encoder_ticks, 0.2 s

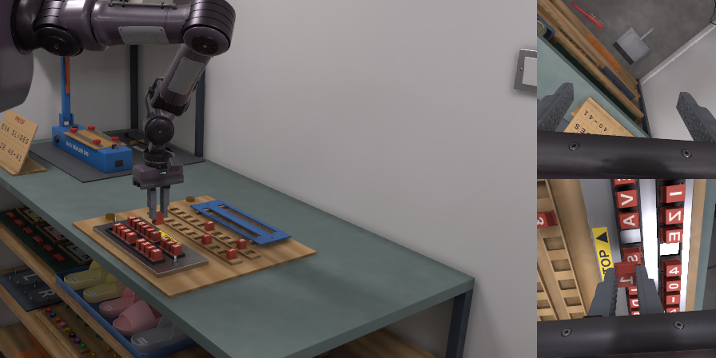R joints 44 99 -89 129 -49 -21 67, 224 -378 94, -1 -1 -100, -71 71 0, 19. L joints -28 130 31 111 -72 30 136, 442 319 364, 0 0 -100, 0 100 0, 110. Torso joints 885. Base. Camera -1256 -801 683, 95 10 -31, 13 -99 5
2548,3176,1037,3514,1486,1813,2811,19,1726,3529,2395,3314,1230,2392,3601,110,885,0,0,2048

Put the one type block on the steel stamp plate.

2558,3051,1072,3543,1386,1741,2959,0,1726,3528,2395,3314,1230,2392,3601,110,885,0,0,2048
